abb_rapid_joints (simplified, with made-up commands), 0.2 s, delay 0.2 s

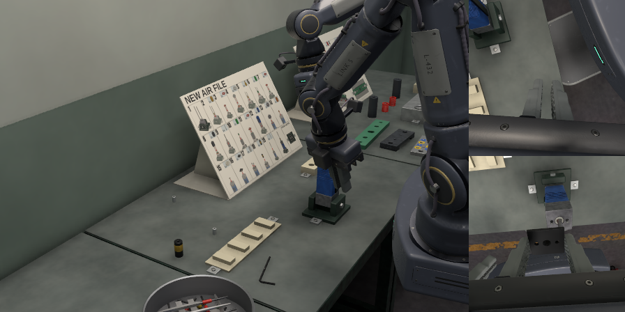R joints -3 28 24 100 -20 76 48, 379 -99 257, -25 5 -97, -19 -98 0, 45. L joints -39 22 -23 128 13 42 68, 290 66 181, -17 -30 -94, -87 49 0, 11. Torso joints 541. Base. Camera 77 1126 721, 36 -84 -41, -92 -39 -2
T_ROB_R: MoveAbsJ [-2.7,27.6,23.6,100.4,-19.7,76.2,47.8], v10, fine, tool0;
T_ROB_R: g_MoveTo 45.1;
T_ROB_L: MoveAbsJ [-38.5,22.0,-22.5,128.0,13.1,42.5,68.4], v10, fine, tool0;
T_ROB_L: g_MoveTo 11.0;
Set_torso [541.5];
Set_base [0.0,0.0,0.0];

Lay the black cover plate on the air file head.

T_ROB_R: MoveAbsJ [-0.1,25.6,22.6,105.6,-20.1,72.7,45.7], v150, fine, tool0;
T_ROB_R: g_MoveTo 39.1;
T_ROB_L: MoveAbsJ [-38.5,22.0,-22.6,128.0,13.0,42.4,68.5], v10, fine, tool0;
Set_base [0.0,0.1,0.0];
